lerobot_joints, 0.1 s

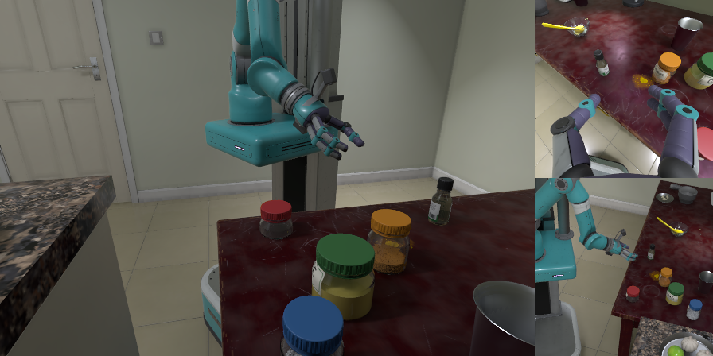R joints -64 31 135 121 56 -94, 140 439 892, -18 83 -53, 98 22 2, 61, tips 0 -38 122, 10 37 123, -10 37 123. Torso joints 511. Camera 581 787 1039, -55 -75 -36, -80 60 -2
{"j1.pos": -64.3, "j2.pos": 31.3, "j3.pos": 134.9, "j4.pos": 120.6, "j5.pos": 55.6, "j6.pos": -94.4, "grip.pos": 58, "thumb_x.pos": 0.0, "thumb_y.pos": -38.1, "thumb_z.pos": 122.2, "index_x.pos": 9.7, "index_y.pos": 37.2, "index_z.pos": 123.1, "middle_x.pos": -9.7, "middle_y.pos": 37.2, "middle_z.pos": 123.1, "t1.pos": 510.5}

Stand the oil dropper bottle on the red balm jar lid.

{"j1.pos": -72.4, "j2.pos": 34.6, "j3.pos": 130.2, "j4.pos": 127.3, "j5.pos": 51.6, "j6.pos": -92.9, "grip.pos": 58, "thumb_x.pos": 0.0, "thumb_y.pos": -38.0, "thumb_z.pos": 122.3, "index_x.pos": 9.7, "index_y.pos": 37.6, "index_z.pos": 123.1, "middle_x.pos": -9.7, "middle_y.pos": 37.6, "middle_z.pos": 123.1, "t1.pos": 510.5}
